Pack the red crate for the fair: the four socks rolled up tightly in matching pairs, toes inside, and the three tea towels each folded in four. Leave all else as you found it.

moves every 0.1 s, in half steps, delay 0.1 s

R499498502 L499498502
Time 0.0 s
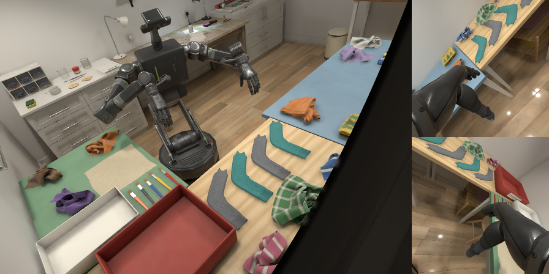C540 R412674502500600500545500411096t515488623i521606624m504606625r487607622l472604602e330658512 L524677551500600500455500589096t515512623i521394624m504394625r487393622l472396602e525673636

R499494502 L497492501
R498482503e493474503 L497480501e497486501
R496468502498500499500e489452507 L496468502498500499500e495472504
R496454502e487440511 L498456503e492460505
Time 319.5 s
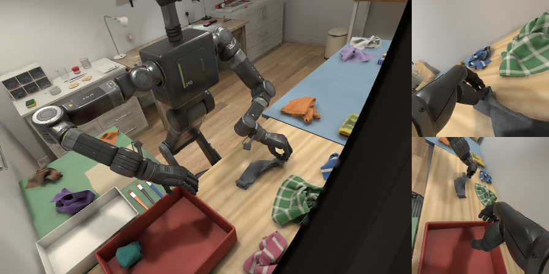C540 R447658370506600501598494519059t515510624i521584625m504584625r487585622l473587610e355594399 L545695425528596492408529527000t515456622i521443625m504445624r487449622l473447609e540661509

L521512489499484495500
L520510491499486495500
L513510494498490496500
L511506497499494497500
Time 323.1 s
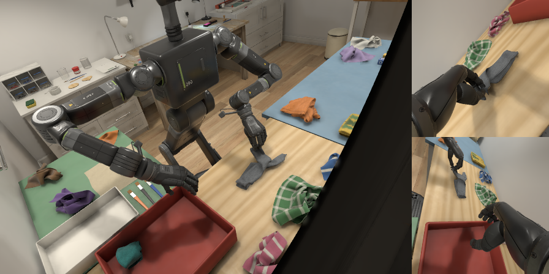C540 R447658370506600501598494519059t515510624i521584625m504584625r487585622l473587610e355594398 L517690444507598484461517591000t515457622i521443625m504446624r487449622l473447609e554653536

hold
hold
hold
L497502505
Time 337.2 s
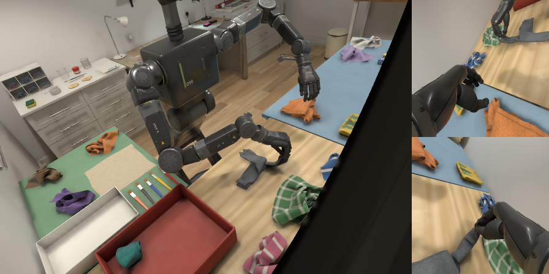C540 R543684425521598499598479500000t516544624i521552626m504550626r487547622l473548610e434659407 L584664492501600493494507600039t515481624i521426626m504426625r487425622l473424609e557587585

R487482499502506501500
R491486499500504500500
R494492499500502500500
hold
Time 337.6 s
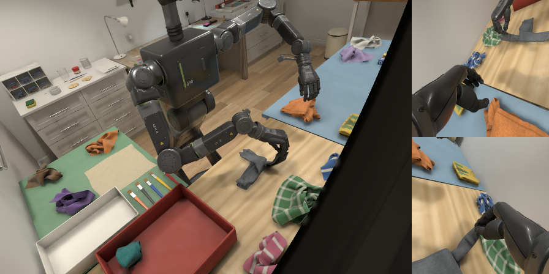C540 R541681425521598498598479496000t516544624i521552626m504550626r487547622l473548610e433659407 L584664492501600493494507600039t515481624i521426626m504426625r487425622l473424609e557587585

hold
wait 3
R500498500
R503500499501500498500
R508504498499500497500
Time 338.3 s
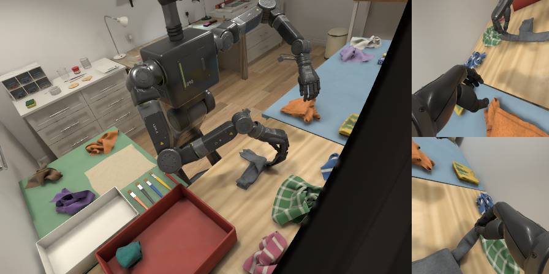C540 R541681425520598498598480495000t516544624i521552626m504550626r487547622l473548610e433659407 L584664492501600493494507600039t515481624i521426626m504426625r487425622l473424609e557587585

R513510494500500496500
R519512492500500496500
R520516491499500495500
R520516491499500495500
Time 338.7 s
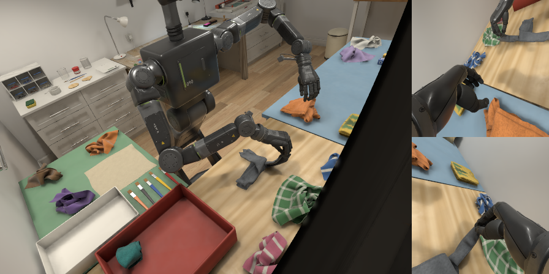C540 R544683424523597498597477495000t516544624i521552626m504550626r487547622l473548610e434660408 L584664492501600493494507600039t515481624i521426626m504426625r487425622l473424609e557587585

R517516491500500496500
R515514490500500496500
R510512492500500496500
R506508494
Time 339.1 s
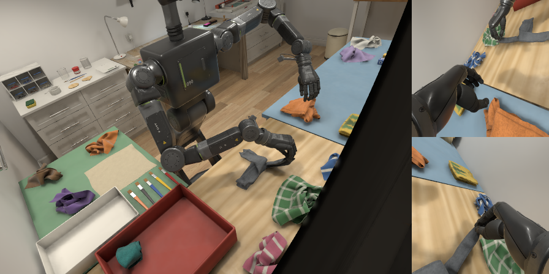C540 R548687422526597498596474495000t516544624i521552626m504550626r487547622l473548610e436660409 L585664492501600493494507600039t515481624i521426626m504426625r487425622l473424609e557587585

R502504497499500497500
R501500498
hold
hold
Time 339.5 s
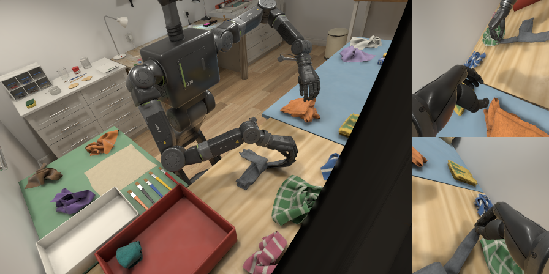C540 R549688421527596498596472496000t516544624i521552626m504550626r487547622l473548610e436660410 L584664492501600493494507600039t515481624i521426626m504426625r487425622l473424609e557587585

R500504500
R502512501501498498500
R506522501500494496500
R506528501500492496500
R508534502499490497500
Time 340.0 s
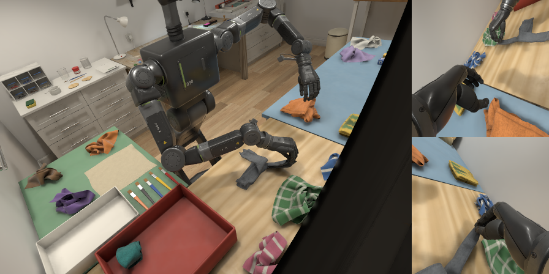C540 R550690422529596499596471497000t516544624i521552626m504550626r487547622l473548610e436661410 L584664492501600493494507600039t515481624i521426626m504426625r487425622l473424609e557587585

R508536502499490497500
R510532503499490497500
R507528504501490498500
R505520503501492498500
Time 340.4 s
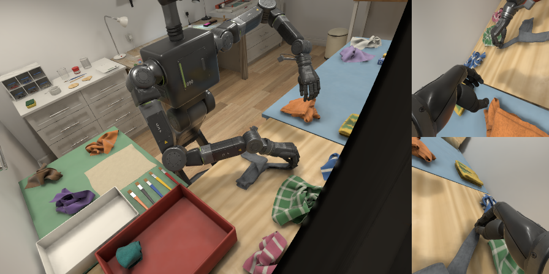C540 R552698423530595500595470504000t516544624i521552626m504550626r487547622l473548610e437660410 L584664492501600493494507600039t515481624i521426626m504426625r487425622l473424609e557587585

R503516502500494500500t501514495l500501500
Rt500508496i500493497m500499498r500503500l499504500
Rt500497499i500502499m500506499r500510500l499507500
R497500501t499489500i500509499m500510499r500513500l499512501
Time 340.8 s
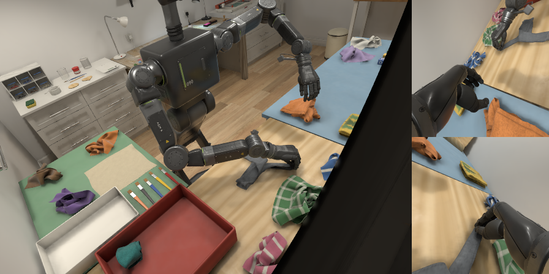C540 R554702423531595502595469509000t516544624i521552626m504551626r487548622l473549610e438659410 L585664492501600493494507600039t515481624i521426626m504426625r487425622l473424609e557587585

Rt499488501i500511501m500510500l500512500
Rt499488501i500507500r500507500
Rt500490501
Rt500491501
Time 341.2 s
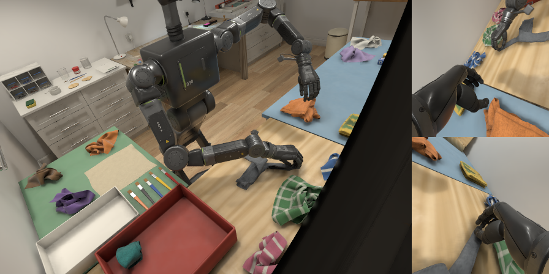C540 R554701423531595502595469509011t515536624i521562626m504561625r487560622l472562610e438659410 L584664492501600493494507600039t515481624i521426626m504426625r487425622l473424609e557587585

Rt500490501i500502500m500502500r500503500l500503500
R498500499t500489501i500504500m500503500r500504500l500504500
R501496498500500504500t500489501m500503500l500504500
R501488498500502507500t500487501i500505500m500505500r500505500l500505500
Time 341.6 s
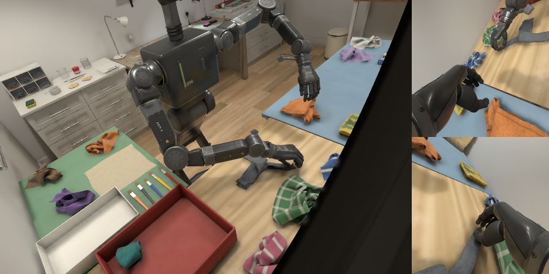C540 R554701423531595502595469509019t515530624i521563625m504563625r487564622l472566610e439659410 L584664492501600493494507600039t515481624i521426626m504426625r487425622l473424609e557587585

R501480498499504509500
R496472502499508509500t500490500i500506500m500506500r501506500l500506500e510492495
R490464505500510507500t501500500i500504500e505496496
R478458510499514509500t500504500
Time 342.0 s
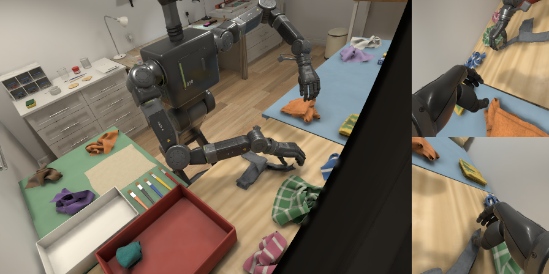C540 R554698424525597501597475506036t515517624i521568625m504569625r487569622l472571610e441658409 L585664492501600493494507600039t515481624i521426626m504426625r487425622l473424609e557587585

R470454515500518512500t500504500i500503500m500503500r500503500l500503500
R465460519501522510500t500502500
R460470520501526510500
R454478522502528508500
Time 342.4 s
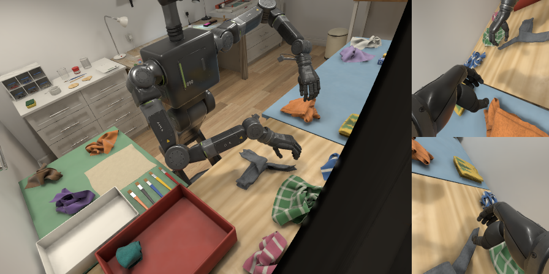C540 R548689427518598498598482493038t515520624i521573625m504573625r488574622l472575610e440659410 L584664492501600493494507600039t515481624i521426626m504426625r487425622l473424609e557587585

R451482524501530505500
R449486527501530505500
R449488527501530505500
R449490527501528505500
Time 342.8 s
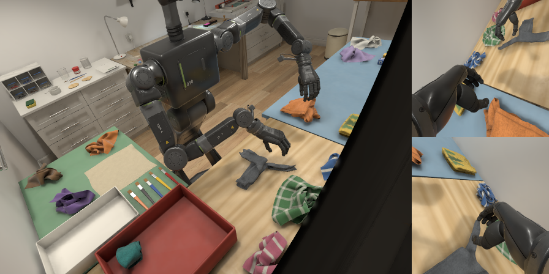C540 R538685431513599496595487472039t515520624i521573625m504573625r488574622l472576610e436664416 L584664492501600493494507600039t515481624i521426626m504426625r487425622l473424609e557587585

R452494525501526505500e493514524
R460496520501520505500e496510519
R471498513501514505500
R484500507501506503500
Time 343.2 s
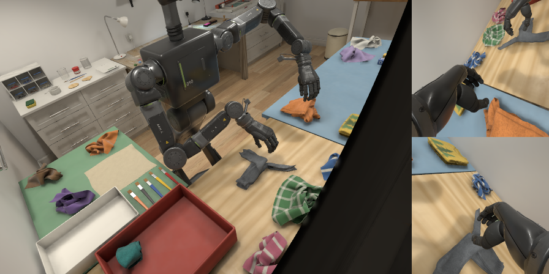C540 R528684437509599495588490454039t515520624i521573625m504573625r488574622l472576610e434668421 L584664492501600493494507600039t515481624i521426626m504426625r487425622l473424609e557587585

hold
hold
hold
hold
R487502506500504500500
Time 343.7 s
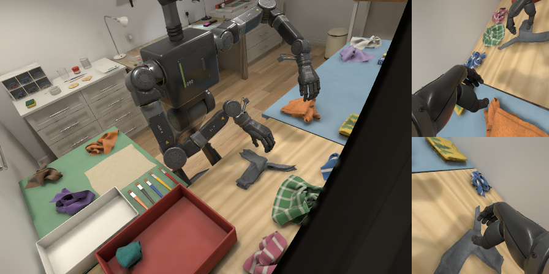C540 R526684438508600495587491452039t515520624i521573625m504573625r488574622l472576610e433668422 L584664492501600493494507600039t515481624i521426626m504426625r487425622l473424609e557587585

R475506515500508500500
R463512522502512501500
R456518527502514501500
R453526528502516501500
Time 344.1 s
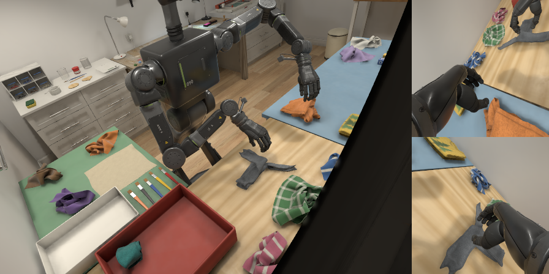C540 R522686441507600495585492447039t515520624i521573625m504573625r488574622l472576610e431670425 L584664492501600493494507600039t515481624i521426626m504426625r487425622l473424609e557587585

R457532525501518503500
R466536522501520503500
R473540518500518500500e480512525
R480544514500512500500e481508516
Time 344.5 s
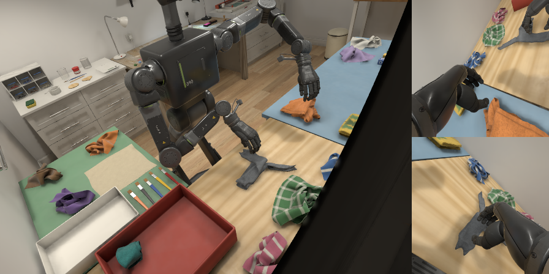C540 R513692446505600495577493437039t515520624i521573625m504573625r488574622l472576610e424674432 L584664492501600493494507600039t515481624i521426626m504426625r487425622l473424609e557587585

R486544508500508500500e483506513
R491536504
R495528501500502500500t500503500i500497500m500497500r500497500l500499500
R497516501498502499500t500505500i500498500m500499500l500497500
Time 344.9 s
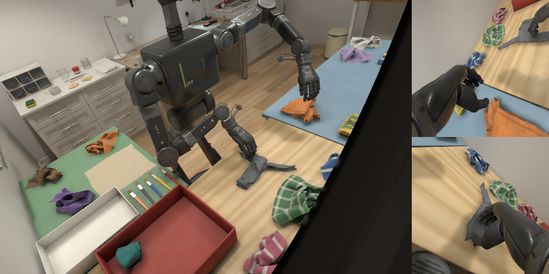C540 R510701449505600495573493432039t515520624i521573625m504573625r488574622l472576610e420676434 L584664492501600493494507600039t515481624i521426626m504426625r487425622l473424609e557587585

Rt500503500i500498500m500498500l500499500
R498506499497500498500i500499500r500495500l500495500
R499506497496500495500t501507498i500496499m500497499r500494500l500494500
R499508497496500495500t502513497i500493498m500496499
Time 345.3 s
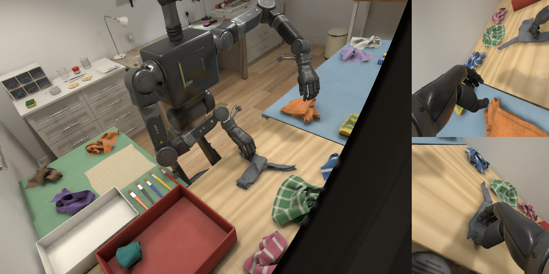C540 R509702449506600493572491431034t514522624i521571625m504571625r488571622l472574610e419676435 L584664493501600493494507600039t515481624i521426626m504426625r487425622l473424609e557587585

R500508496496500495500t502515497i500493498
R500506496496500495500l501498500
R499504497496500495500t501506499i500497500m500498500r500498500l501498500
R498502499495500497500i500497500m500497500r500497500l500497500
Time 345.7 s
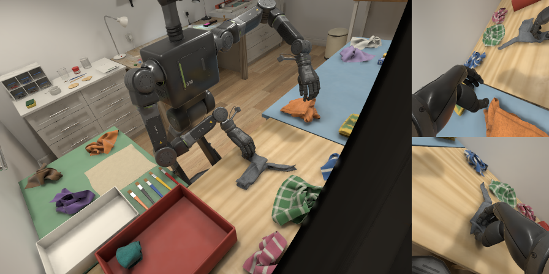C540 R509703449509599491571487431015t516535621i521564623m504568624r488566622l472568610e418676435 L584664492501600493494507600039t515481624i521426626m504426625r487425622l473424609e557587585

R498502499495500497500t500503500i500497500
R499502497496500495500i500497500m500497500r500497500l500497500
R499502497496500495500t500503500i500497500m500497500
Ri500497500m500497500r500497500l500497500
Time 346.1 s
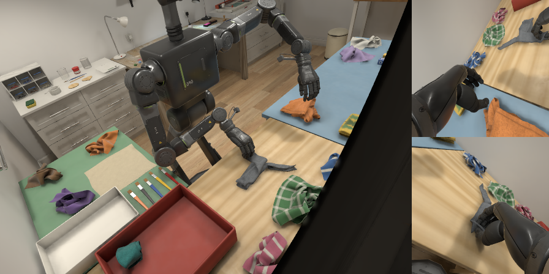C540 R509703449512598488571483432009t516539621i521561624m504565624r488563622l472565610e416676435 L584664492501600493494507600039t515481624i521426626m504426625r487425622l473424609e557587585

Rt500503500i500497500m500497500r500497500l500497500
Ri500497500m500497500
Rt500503499i499497499r500497500l500497500
Rt500503499i499496499m500497499l500497500
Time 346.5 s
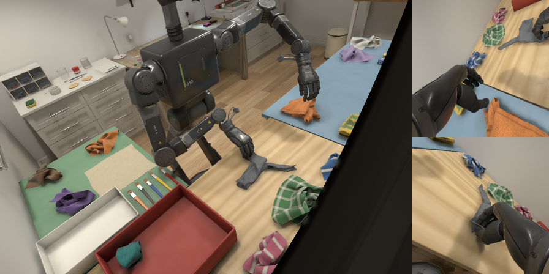C540 R509703449513598486571481432003t516542621i521558624m504561624r488559622l472561610e416676435 L584664492501600493494507600039t515481624i521426626m504426625r487425622l473424609e557587585

R500500496r500498500
R502490492
R504478489500498500500t501504499i500496499r500499500
R510466483500496500500m500499500l500499500
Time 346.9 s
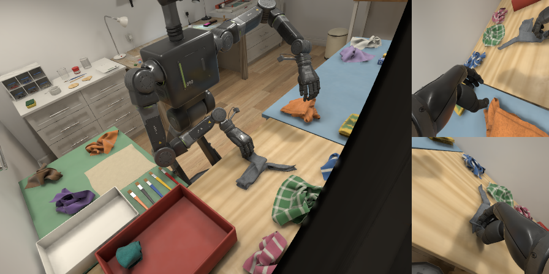C540 R510702448513598486571481432001t516542621i520557624m504559624r488557622l472558610e416676435 L584664492501600493494507600039t515481624i521426626m504426625r487425622l473424609e557587585

R516458477500494500500r500499500
R520456475500492500500i500495499m500498500r500499500e525488473
R524456472500490500500t501505499l500499500
R527458467500486500500r500499500
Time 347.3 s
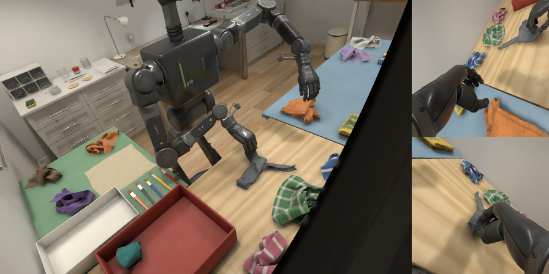C540 R513694444514598487574481436000t516542621i521557624m504557624r488556622l472557610e420675431 L584664492501600493494507600039t515481624i521426626m504426625r487425622l473424609e557587585

R531458465501482498500r500498500l500499500
R533460461499482497500t500506498i500494498m500498500l500498500
R534466460499482497500
R535476458499482497500
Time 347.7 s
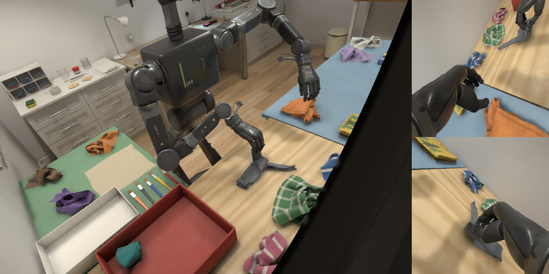C540 R520685437516598488582480446000t516542622i521557625m504556624r488554622l472556610e424671424 L584664492501600493494507600039t515481624i521426626m504426625r487425622l473424609e557587585

R535488458499482497500t500506498r500499500
R539500463498480496500e509478461
R544510466497480493500i499493498e509478466
R546518470497480493500t500507498
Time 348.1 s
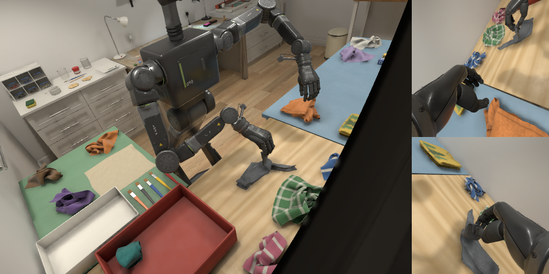C540 R529684429520597490588478458000t516542622i521557625m504556624r488553622l472555610e427666415 L584664492501600493494507600039t515481624i521426626m504426625r487425622l473424609e557587585

R549522473497480493500
R547526477498480492500m500498500r500499500l500499500
R544530482499482490500
R537532485499484490500t501508497i500492497
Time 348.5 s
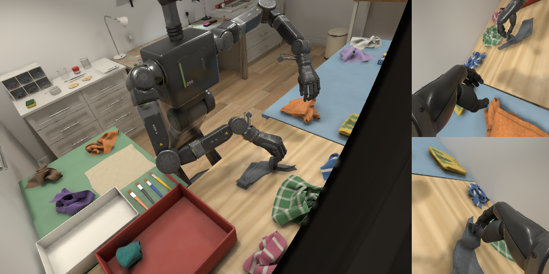C540 R539689423526596491592473471000t516542622i521557625m504555624r488552622l472555610e429663411 L585664492501600493494507600039t515481624i521426626m504426625r487425622l473424609e557587585

R531532491498488492500l501499500
R523526493498490492500m501498499r500499500
R516520496
R507510497499496495500
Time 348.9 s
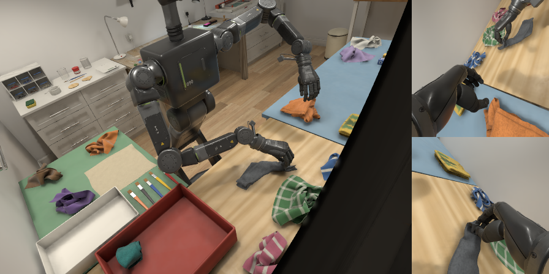C540 R546695421532594492592467480000t516542622i521557625m504555624r488552622l473554610e431662410 L585664492501600493494507600039t515481624i521426626m504426625r487425622l473424609e557587585

R500502500499498497500m500498499
hold
hold
R505504499
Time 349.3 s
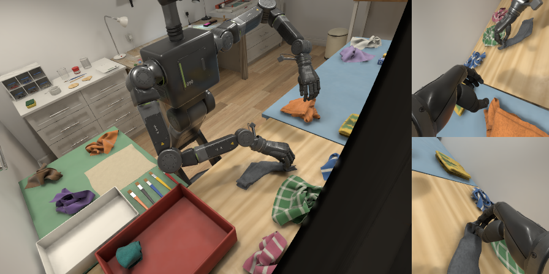C540 R547696421533594492592466481000t516542622i521557625m504555624r488551622l473553610e431662411 L584664492501600493494507600039t515481624i521426626m504426625r487425622l473424609e557587585

R510510499
R513512498
R512512496
R509508496501500503500t500504499i500495499m500501500r500503500l499502500
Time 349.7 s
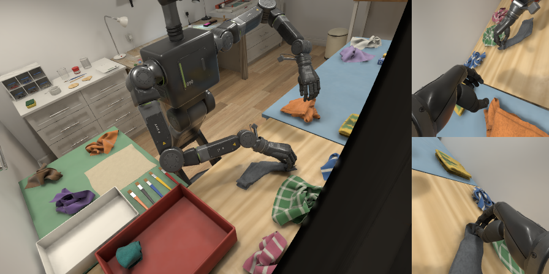C540 R549698421533594492592466481000t516542622i521557625m504555624r488551622l473553610e433662412 L585664492501600493494507600039t515481624i521426626m504426625r487425622l473424609e557587585

R508500498t499497501i500499500m500503501r500507500l500505500
R509496496501500503500t499488502i500507500m500509501r500510500l500508500
R514496497501500505500t499492502i500503500m500504501r500507500l500505499
R520496494502500508500t499488501i500508500m500507500r500509500l501506499
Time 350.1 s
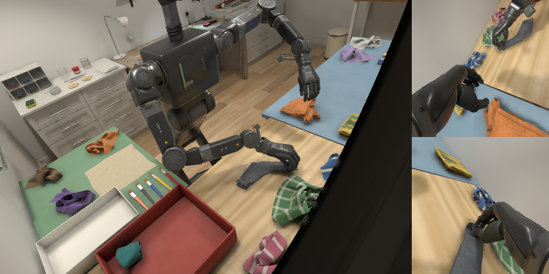C540 R551699421531595493593468481009t515536624i521559625m504560625r488559622l473559610e436662412 L584664492501600493494507600039t515481624i521426626m504426625r487425622l473424609e557587585

R525496494502500508500t500496500i500502500m500501500r500503500l500505500
R527494493502500508500t500493500i500507500m500507500r500507500l500509500
R525492494502500508500t500499500i500501500m500502500r500501500l499504500
R515486495502500508500t500494500i500506500m500507500r500507500l500508500
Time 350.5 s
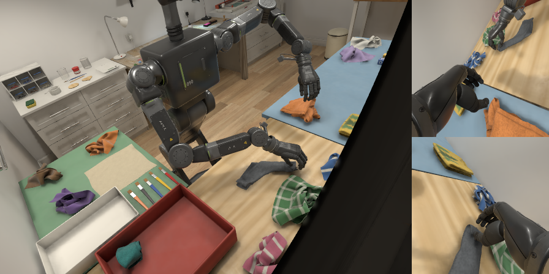C540 R557698419525597494595474480022t515528624i521565625m504565625r488566622l473567609e443658411 L585664492501600493494507600039t515481624i521426626m504426625r487425622l473424609e557587585

R503480499500500507500t500494500i500506500m500506500r500507500l500507500
R496474500502500508500t500494500
R491470499503500511500t500499500i500501500m500501500r500501500l500501500e515478483
R487470502502500513500t500496500i500503500m500503500r500503500l500503500
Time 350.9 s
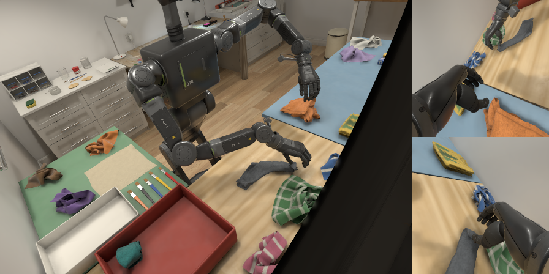C540 R558694419519598496596481480034t515522624i521572625m504572625r488573622l473574609e447655410 L585664492501600493494507600039t515481624i521426626m504426625r487425622l473424609e557587585

R482474503502500513500
R476478504503500511500
R475480503504500509500
R477486503502500508500
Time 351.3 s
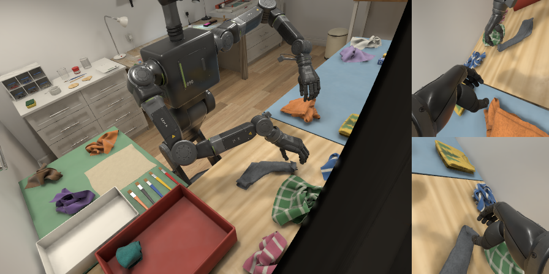C540 R553689420510599497597490480040t515519624i521574625m504574625r488575622l473576609e448652407 L585664492501600493494507600039t515481624i521426626m504426625r487425622l473424609e557587585

R483492501
R489496503501500503500
hold
hold
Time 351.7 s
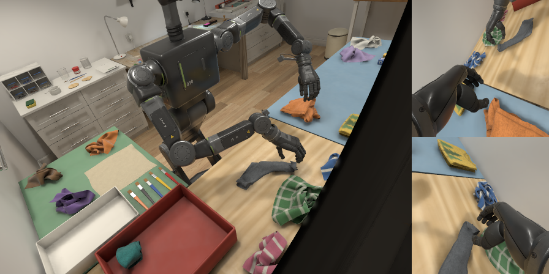C540 R550688421507600498598493480040t515519624i521574625m504574625r488575622l473577609e447651405 L584664492501600493494507600039t515481624i521426626m504426625r487425622l473424609e557587585

hold
R504502498501502503500t500498500i500502500m500502500r500502500l500503500
R510508495502504508500
R516516493503504511500l500502500
R521520492503504514500
